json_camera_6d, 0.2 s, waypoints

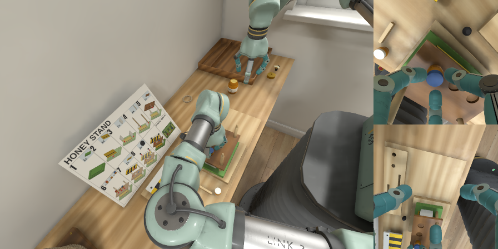R 241 -201 674, 10 59 80, 65 57 -50, 69, tips 0 -42 147, 37 22 146, -37 21 147. L 90 91 647, 10 59 80, -63 -59 51, 27, tips 0 21 146, 18 -11 147, -19 -12 146. Base. Camera 728, -10 -59 -80
{"right": {"position": [0.241, -0.201, 0.674], "rotation": [0.754, -0.569, 0.327, 0.649, 0.573, -0.500], "gripper": 0.069, "thumb": [0.000, -0.042, 0.147], "index": [0.037, 0.022, 0.146], "middle": [-0.037, 0.021, 0.147]}, "left": {"position": [0.090, 0.091, 0.647], "rotation": [-0.769, 0.557, -0.315, -0.633, -0.587, 0.505], "gripper": 0.027, "thumb": [0.000, 0.021, 0.146], "index": [0.018, -0.011, 0.147], "middle": [-0.019, -0.012, 0.146]}, "base": [0.000, 0.000, 0.000]}

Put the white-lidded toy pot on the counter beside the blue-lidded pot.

{"right": {"position": [0.241, -0.201, 0.674], "rotation": [0.759, -0.564, 0.326, 0.644, 0.576, -0.503], "gripper": 0.070, "thumb": [0.000, -0.043, 0.147], "index": [0.038, 0.022, 0.146], "middle": [-0.037, 0.021, 0.147]}, "left": {"position": [0.085, 0.059, 0.599], "rotation": [-0.764, 0.561, -0.318, -0.638, -0.582, 0.504], "gripper": 0.034, "thumb": [0.000, 0.025, 0.146], "index": [0.022, -0.013, 0.147], "middle": [-0.022, -0.013, 0.146]}, "base": [0.000, 0.000, 0.000]}
